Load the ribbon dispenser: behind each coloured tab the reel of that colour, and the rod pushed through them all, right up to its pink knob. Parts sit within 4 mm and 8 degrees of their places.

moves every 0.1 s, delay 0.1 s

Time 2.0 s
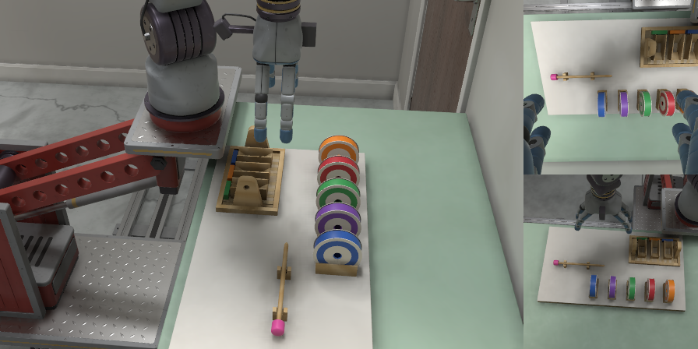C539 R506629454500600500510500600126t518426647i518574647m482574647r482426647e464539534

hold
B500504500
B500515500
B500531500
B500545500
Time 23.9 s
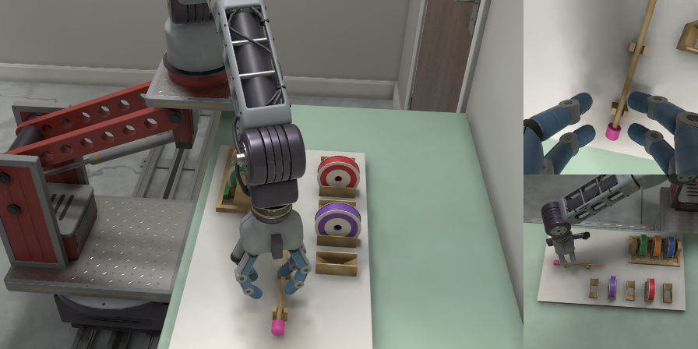C539 R504690418500600500599500513034t518475647i518525646m482525647r482476646e483589504

R504509463500517500500
R503507471500513500500
R502505480499508500500
R502502490499504500500
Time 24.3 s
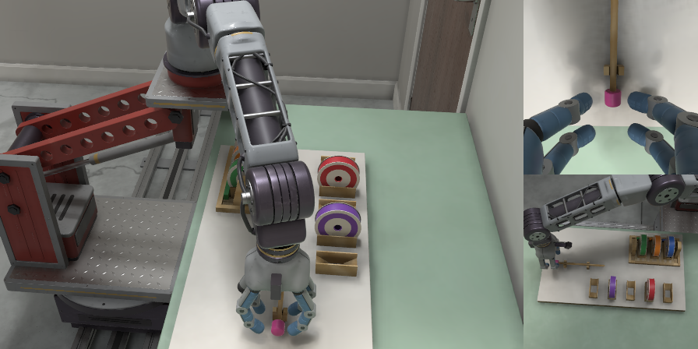C539 R506693404500600501600500492034t518475647i518525646m482525647r482476646e484611494

R501501497
hold
hold
R500508499t500504500i500498501m500496500r500503501
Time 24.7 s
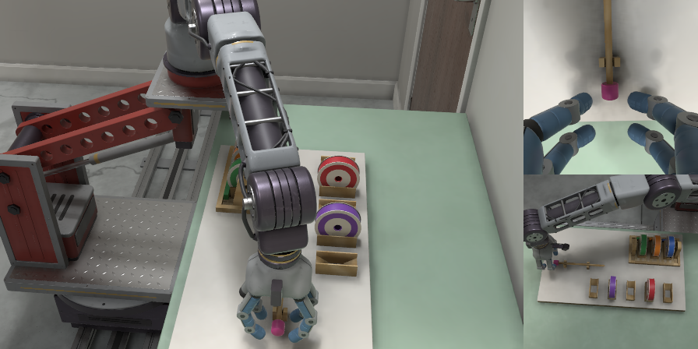C539 R506694403500600500599500490034t518475647i518525646m482525647r482476646e485616493

R499515499t500503499i500498500m500496499r500502500
R499519500t500509497i500489497m500488496r500511497
R500515500t500503500i500498500m500497500r500502500
R501511500t500504501i500497501m500497501r500503501
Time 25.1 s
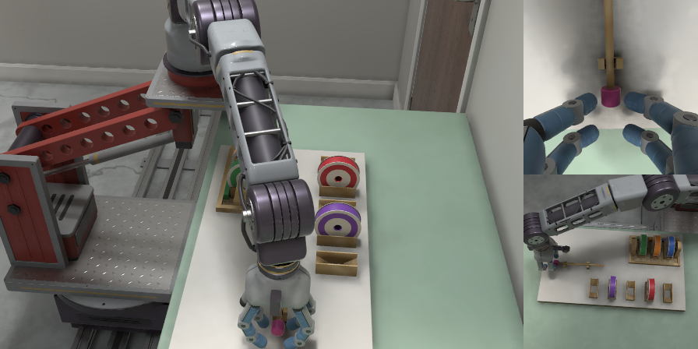C539 R506700402500600500599500490021t518481645i518519645m482518645r482482645e484618492

R500505500t500505502i500496502m500499502r500502502
Rt500504500i500496500m500496500r500504500
Rt500503500i500498500m500495500r500506500
Rt500500499i500500499m500495500r500506500
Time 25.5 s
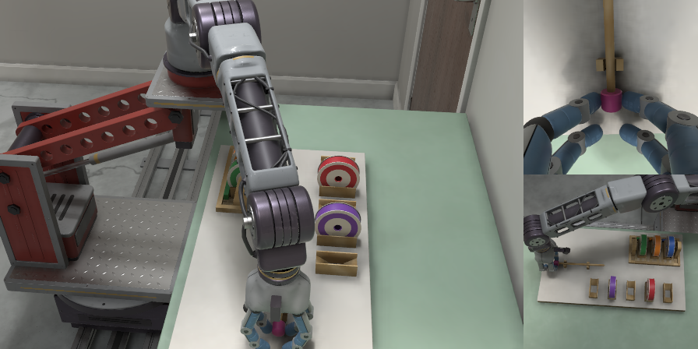C539 R506702402500600500599500490018t518484647i518518647m482516646r482484647e485619492

Rt500505498i500492497m500495498r500505498
Rt500512495i500483493m500488494r500513494
Rt500518492i500475489m500481490r500519489
R500499500t500518492i500474489m500483491r500517491
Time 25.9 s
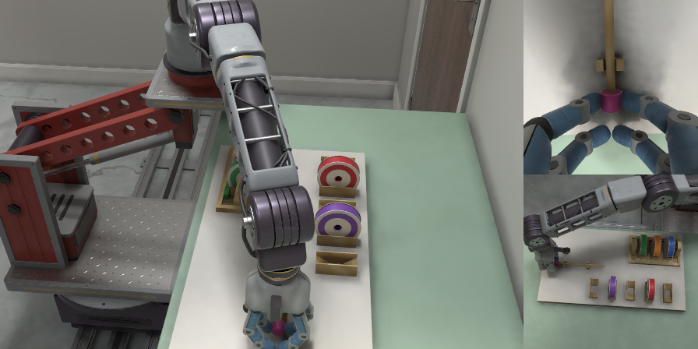C539 R506702402500600500599500490015t518486646i518517646m482507643r482494643e485619492

R500492500t500518492
R499485501m500486493
R493480508
R485479516
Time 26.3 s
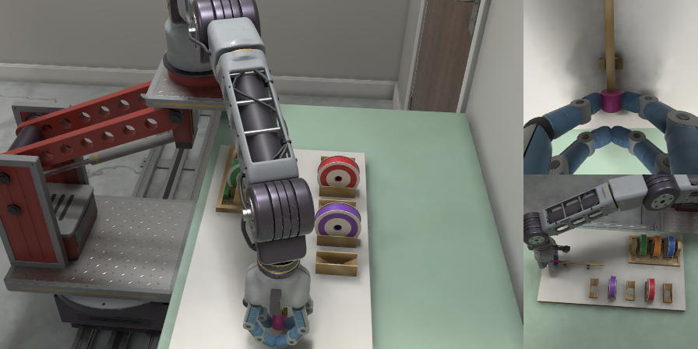C539 R505698403500600500599500490015t518486646i518516646m482506643r482495643e484617492

R476485525
R472495531501500500500
R471498533
R473499530501500500500
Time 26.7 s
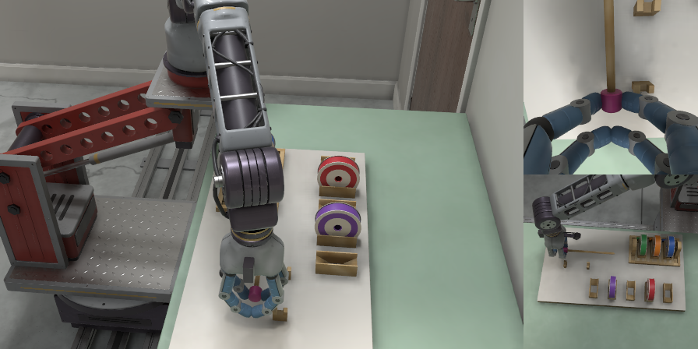C539 R495693414500600500599500489015t518486646i518516646m482506643r482495643e479598499

R479499523
R486500516501500500500
R493499508
hold
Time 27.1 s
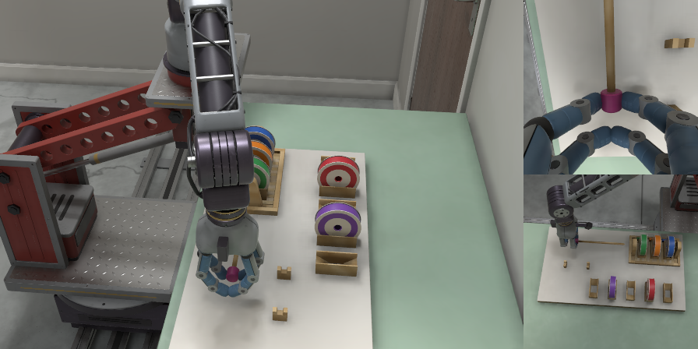C539 R487693422500600501599500490015t518486646i518516646m482506643r482495643e474586504

hold
hold
R501501508
R501501516
R501500518
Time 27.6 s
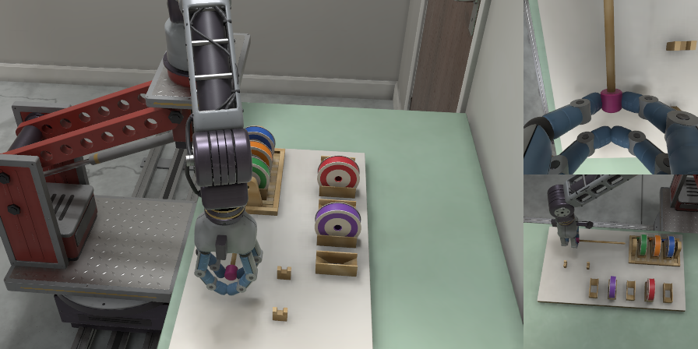C539 R487693424500600501599500490015t518486646i518516646m482506643r482495643e474585505

R502500516
R502500516501500500500
R502500516
R502500519
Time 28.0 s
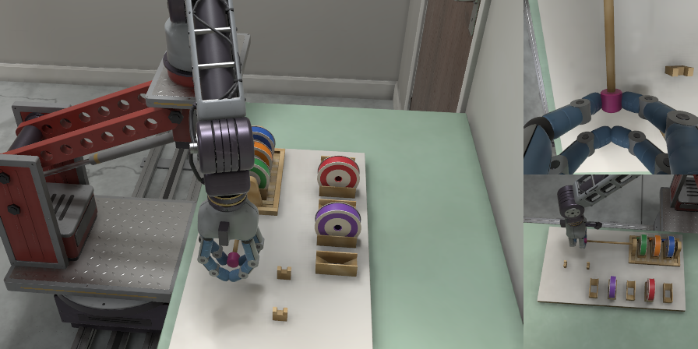C539 R487693431500600501599500490015t518486646i518516646m482506643r482495643e474580509

R503500523
R503500525
R503500526
R502500526
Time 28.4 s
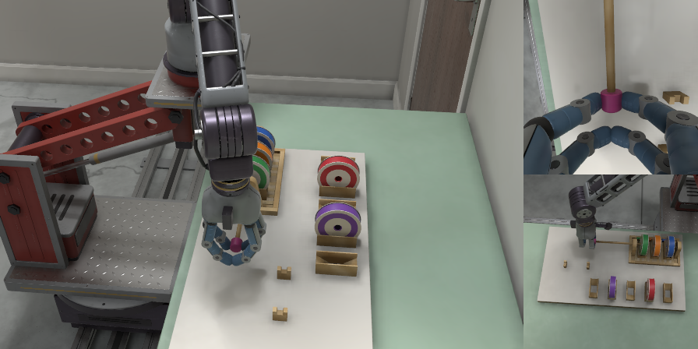C539 R488693440500600502599500490015t518486646i518516646m482506643r482495643e475574514

R503500525
R503500525
R503500526
R503499525
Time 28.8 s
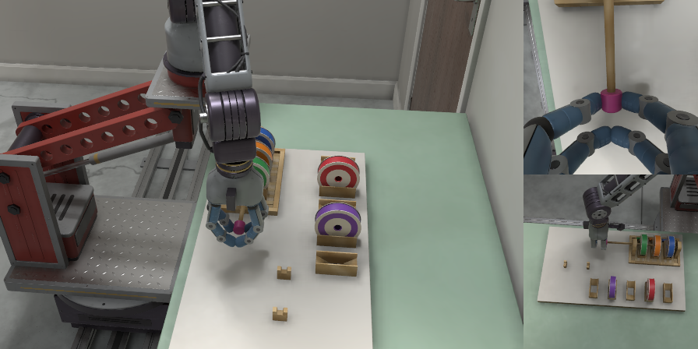C539 R489693451500600502599500489015t518486646i518516646m482506643r482495643e475568520

R503500525
R503500525
R503500525
R503500523
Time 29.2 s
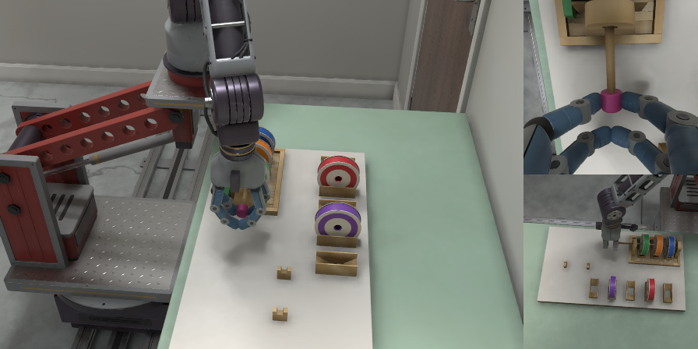C539 R490693462500600502599500489015t518486646i518516646m482506643r482495643e476563526

R502500518
R501501511
hold
hold
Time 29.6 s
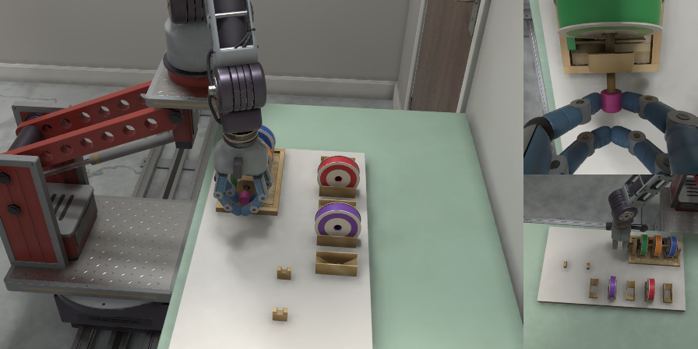C539 R491693470500600502599500489015t518486646i518516646m482506643r482495643e476560530

hold
R500501501
R500501503
R501501506
R501501506
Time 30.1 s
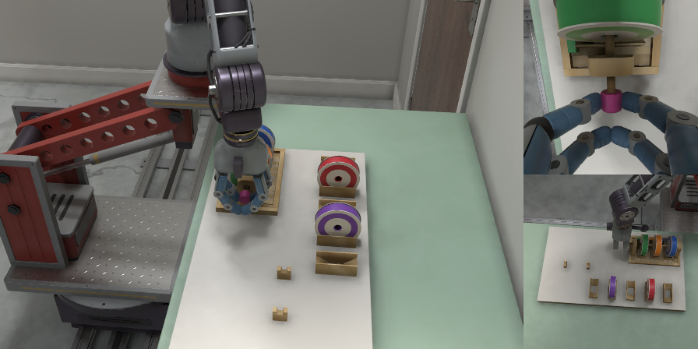C539 R491693470500600502599500489014t518486646i518517646m482506643r482495643e476559530

R501501506
R500501506
R500501507
R501500506
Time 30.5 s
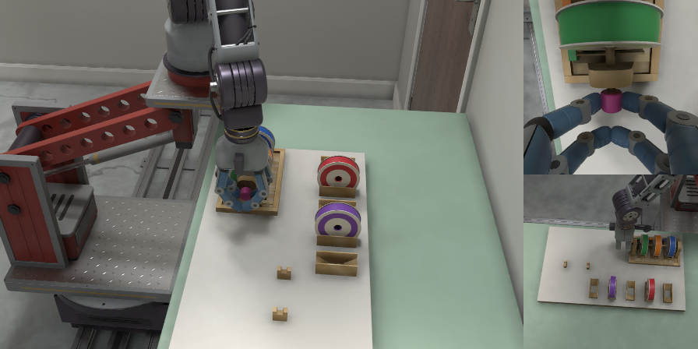C539 R491693473500600502599500489014t518486646i518517646m482506643r482495643e476558531

R501500505
hold
hold
hold
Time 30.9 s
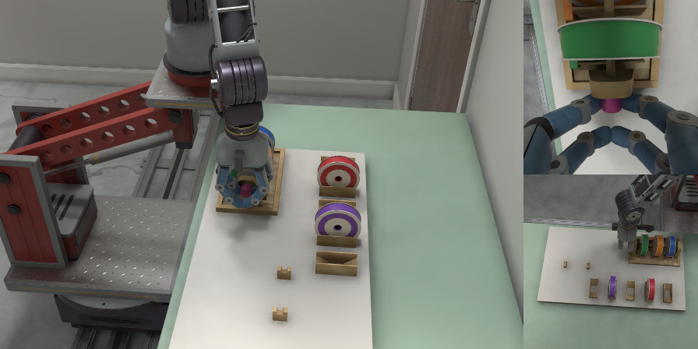C539 R491693475500600502599500489015t518486646i518517646m482506643r482495643e476558532

R500500499
R500500498t500513495i500480492m500490495r500511495
Rt500505499i500493498m500496499r500504499
R500499499t500499500i500501500m500501500r500499500
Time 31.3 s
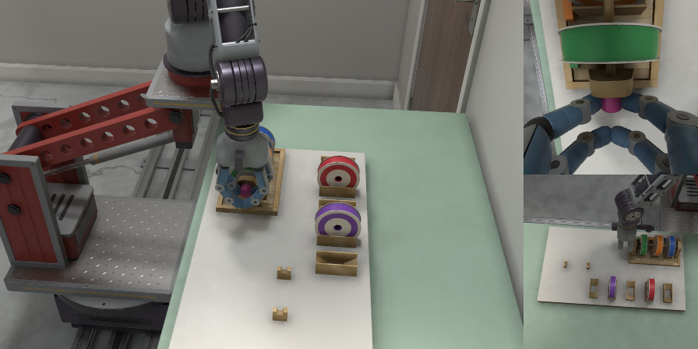C539 R491693474500600502599500489015t518486646i518517646m482506643r482495643e476558532

hold
Rt500500499
Rt500500499i500500499m500501500r500499500
R500499500
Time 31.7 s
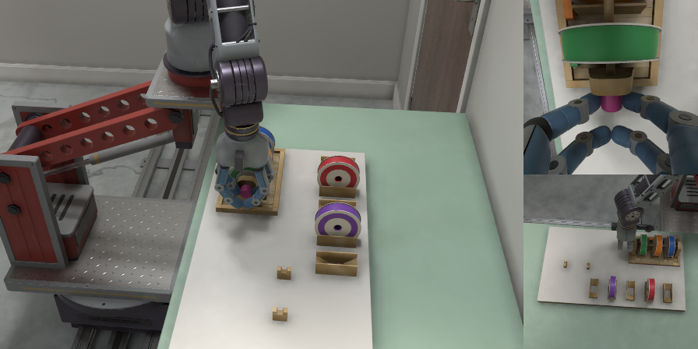C539 R491693474500600502599500489019t518484647i518519647m482507643r482493643e476558532

R500492499t500496500i500504500m500505500r500495500
R500484497t500491500i500509500m500512502r500488502
R499474493t500489500i500511500m500516503r500483503
R498467488t500489500i500511500m500517503r500482503
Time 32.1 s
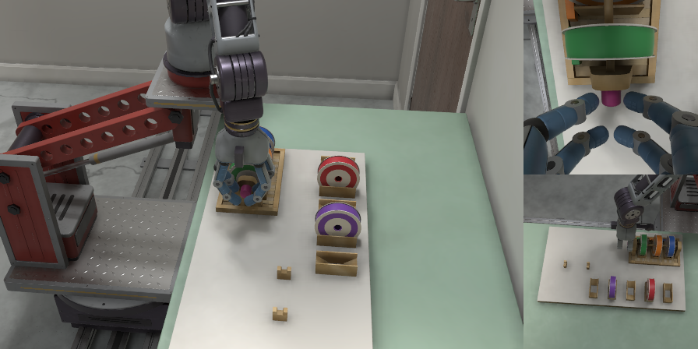C539 R491689474500600502599500489027t518480646i518522647m482512644r482488644e476556534

R498463483t500492500i500508500m500514501r500486501
R498467480t500495500i500504500r500491500
R498475483i500501500m500505500r500495500
R498483489
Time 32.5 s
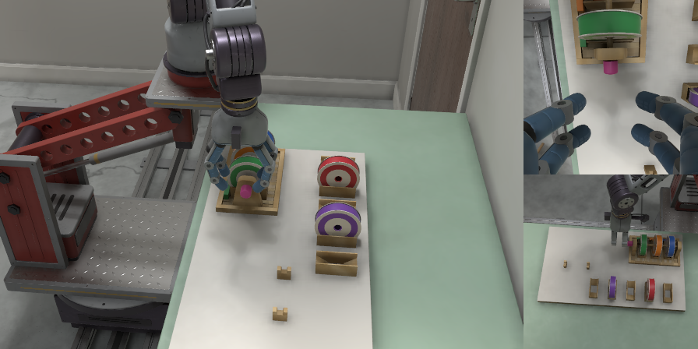C539 R491675467500600502599500489049t518468646i518533646m482530646r482469646e474553538

R500492495
R500498498
hold
hold
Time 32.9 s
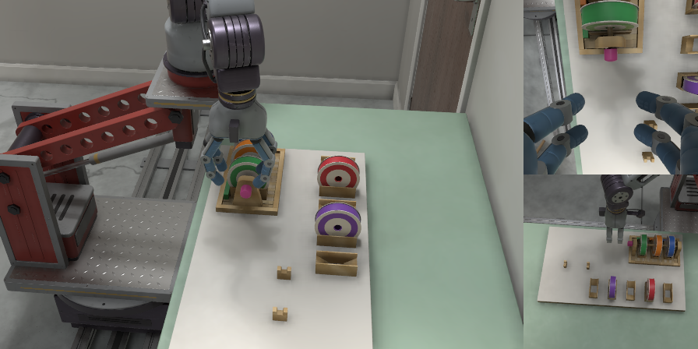C539 R490670464500600502599500490050t518467646i518533646m482532646r482467646e473553538

hold
hold
hold
hold
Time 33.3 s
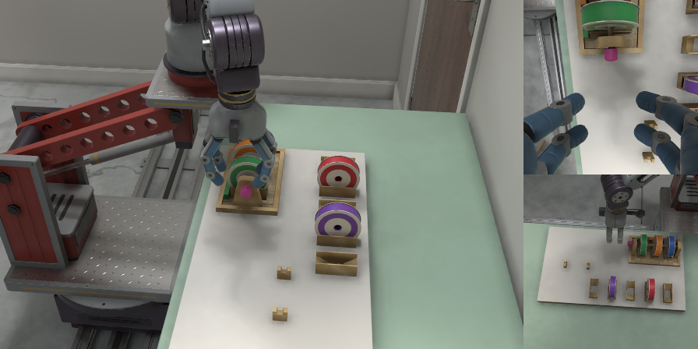C539 R490670464500600502599500490050t518467646i518533646m482532646r482467646e473553538

hold
hold
hold
hold
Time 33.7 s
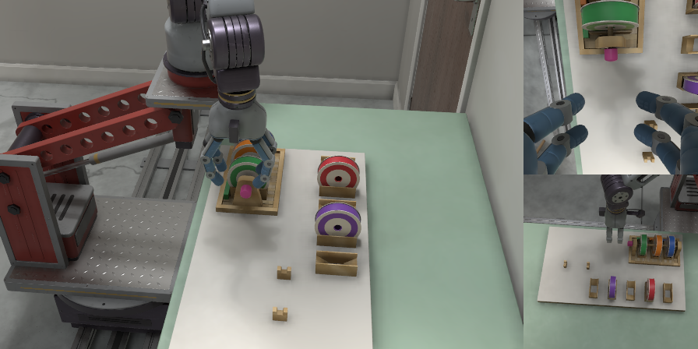C539 R490670464500600502599500490050t518467646i518533646m482532646r482467646e473553538

done
